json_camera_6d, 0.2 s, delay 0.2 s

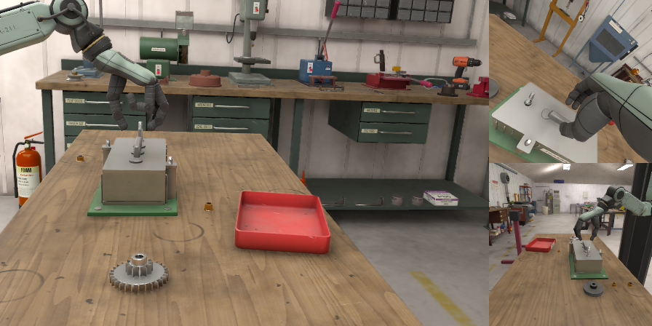R -236 -90 1094, 0 96 28, 99 -4 14, 42, tips 19 25 148, 30 86 150, 8 87 149, -14 48 80. Base. Camera 364, 6 -96 -26
{"arm": {"position": [-0.236, -0.090, 1.094], "rotation": [-0.145, -0.280, 0.949, 0.989, -0.042, 0.139], "gripper": 0.042, "thumb": [0.019, 0.025, 0.148], "index": [0.030, 0.086, 0.150], "middle": [0.008, 0.087, 0.149], "ring": [-0.014, 0.048, 0.080]}, "base": [0.000, 0.000, 0.000]}

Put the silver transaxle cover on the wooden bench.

{"arm": {"position": [-0.235, -0.080, 1.089], "rotation": [-0.148, -0.272, 0.951, 0.989, -0.052, 0.139], "gripper": 0.042, "thumb": [0.019, 0.025, 0.148], "index": [0.030, 0.087, 0.150], "middle": [0.008, 0.087, 0.150], "ring": [-0.014, 0.048, 0.080]}, "base": [0.000, 0.000, 0.000]}
